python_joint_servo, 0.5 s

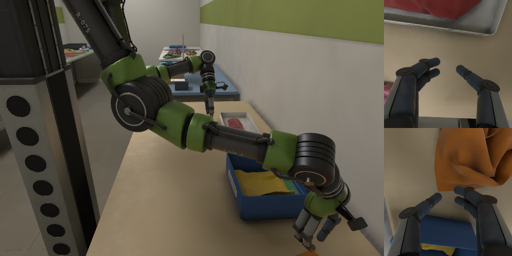R joints 23 24 61 31 -58 126, 629 -398 72, -1 0 -100, -94 -35 0, 23, tips 0 -21 146, 12 19 146, -12 20 147. L joints 18 1 101 41 -107 81, 470 271 131, 9 0 -100, 0 -100 0, 30, tips 0 24 145, 12 -23 146, -12 -23 146. Torso joints 732. Base. Camera 333 -788 524, 4 91 -40, 100 -5 0
right.servo_j([0.397, 0.413, 1.066, 0.547, -1.005, 2.206])
right.gripper.move(0.023)
right.move_thumb(0.000, -0.021, 0.146)
right.move_index(0.012, 0.019, 0.146)
right.move_middle(-0.012, 0.020, 0.147)
left.servo_j([0.320, 0.019, 1.762, 0.722, -1.867, 1.409])
left.gripper.move(0.030)
left.move_thumb(0.000, 0.024, 0.145)
left.move_index(0.012, -0.023, 0.146)
left.move_middle(-0.012, -0.023, 0.146)
torso.move(0.732)
base.move(0.000, 0.000, 0.000)

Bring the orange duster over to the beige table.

right.servo_j([0.395, 0.414, 1.022, 0.553, -0.953, 2.189])
right.move_middle(-0.012, 0.020, 0.146)
left.move_thumb(0.000, 0.025, 0.145)
left.move_index(0.012, -0.024, 0.146)
left.move_middle(-0.012, -0.024, 0.146)
